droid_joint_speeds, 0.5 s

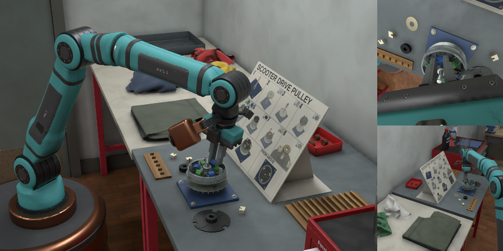R joints 25 25 71 1 95 96, 789 -340 96, -17 11 -98, 84 -51 -20, 15. Base. Camera 942 -1606 786, -16 89 -42, 98 17 -1

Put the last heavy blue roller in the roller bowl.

[-0.01, -0.16, 0.24, -0.04, -0.43, 0.01, 1.00, 0.000, 0.000, 0.000]
